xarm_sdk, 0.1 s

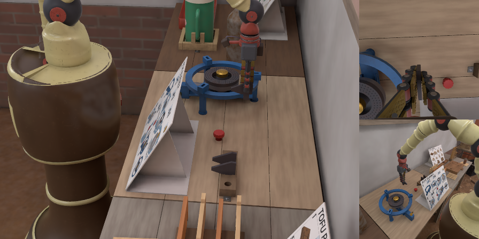R 630 -191 159, 0 -1 -100, -33 -94 1, 7. Base. Camera 35 -1793 1130, 18 82 -55, 97 -22 -1
arm.set_servo_cartesian([629.8, -191.0, 159.3, 179.5, 0.1, -19.4])
arm.set_gripper_position(46)
base.move(0.0, 0.0, 0.0)

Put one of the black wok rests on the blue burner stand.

arm.set_servo_cartesian([655.8, -147.6, 172.5, 179.9, 0.0, -19.3])
arm.set_gripper_position(1)
